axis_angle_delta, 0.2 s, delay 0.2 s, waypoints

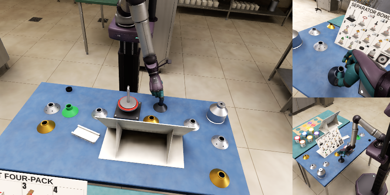R 429 283 100, -5 37 -93, 99 12 0, 23, tips 17 20 106, 16 73 108, 7 44 74, -10 40 66, -21 39 59. Base. Camera 1306 211 893, -73 -2 -68, -9 99 7

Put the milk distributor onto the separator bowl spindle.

position: 0.0 0.0 -2.4; rotation: 0.26 -0.28 -0.92 0.9; thumb: 0.0 0.0 0.1; index: 0.0 0.0 0.0; middle: 0.0 0.0 0.0; ring: -0.1 0.0 0.0; little: 0.0 0.0 0.0
base: -0.1 0.0 0.0
